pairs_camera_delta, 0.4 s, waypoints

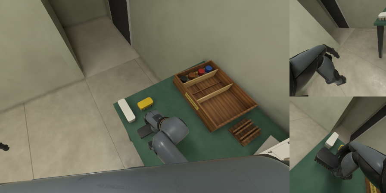R 34 144 666, 0 53 85, -50 -73 46, 41, tips 17 17 124, 26 74 125, 6 74 125, -14 42 57. L -524 229 488, -1 53 85, 17 84 -52, 46, tips 16 -4 123, 27 -88 125, 6 -44 75, -13 -40 66. Base. Head -6 58. Camera 744, 0 -53 -85

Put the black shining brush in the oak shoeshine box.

R: position x=+92 y=-89 z=+0 rotation rx=+0.0 ry=+0.2 rz=+0.4 grip=-15 thumb thumb_x=+1 thumb_y=+18 thumb_z=-3 index index_x=-1 index_y=-10 index_z=-2 middle middle_x=+0 middle_y=-9 middle_z=-2 ring ring_x=+0 ring_y=+0 ring_z=+0 | L: position x=+0 y=+0 z=+0 grip=-1 thumb thumb_x=+0 thumb_y=+0 thumb_z=+0 index index_x=+0 index_y=+0 index_z=+0 middle middle_x=+0 middle_y=+0 middle_z=+0 ring ring_x=+0 ring_y=+0 ring_z=-1 | base forward=+0 left=+0 turn_left=+0.0 | head pan=+0.2 tilt=+0.0
